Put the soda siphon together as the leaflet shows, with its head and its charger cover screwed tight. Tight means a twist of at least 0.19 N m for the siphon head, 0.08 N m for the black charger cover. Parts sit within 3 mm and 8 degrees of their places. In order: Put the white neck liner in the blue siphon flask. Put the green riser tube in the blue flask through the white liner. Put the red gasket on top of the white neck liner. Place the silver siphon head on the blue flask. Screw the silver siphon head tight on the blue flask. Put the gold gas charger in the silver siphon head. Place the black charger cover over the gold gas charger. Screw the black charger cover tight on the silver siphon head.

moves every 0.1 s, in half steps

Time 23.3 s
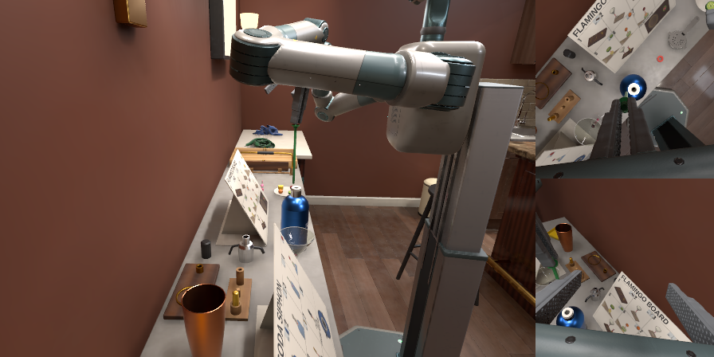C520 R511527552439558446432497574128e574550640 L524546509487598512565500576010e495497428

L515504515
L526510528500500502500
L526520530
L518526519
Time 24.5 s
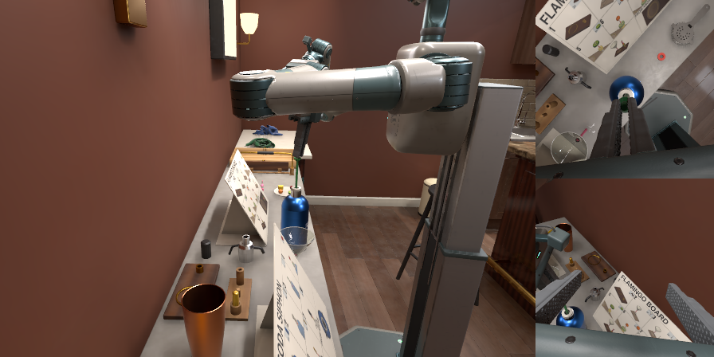C520 R511527552439558446432498574128e574550640 L527578515486598511565500576010e494517434

L503620495
L501610496
L502584498
L502558498
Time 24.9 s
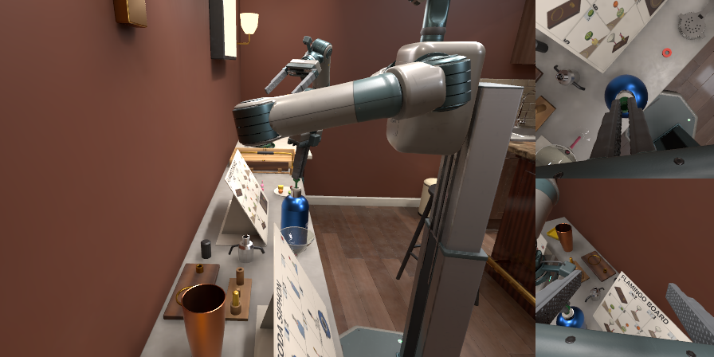C520 R511527552439558446432497574128e574550640 L527596514486598512565500576010e496532432

L502536498
L504526497
L504516497
hold
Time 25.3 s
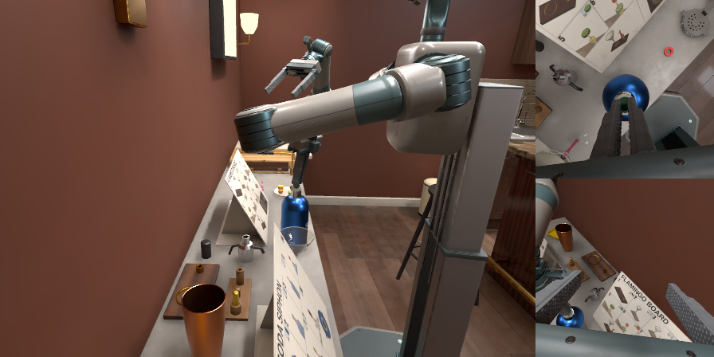C520 R511527552439558446432497574128e574551641 L528600514486598512565500576010e497536432

hold
hold
hold
hold
L501498496
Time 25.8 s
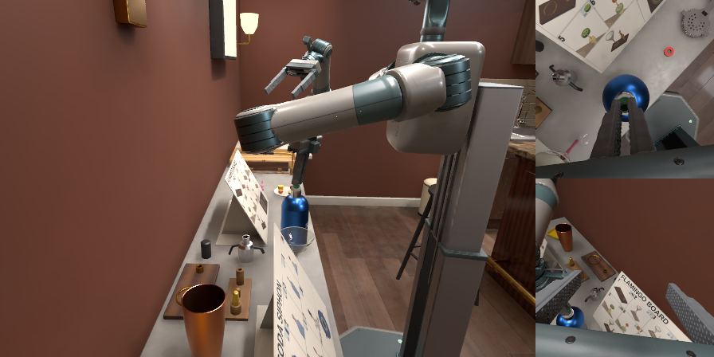C520 R511527552439558446432498574128e574551640 L528600514486598512565500576010e497536432

hold
hold
hold
R472524514 L502498498500500500519
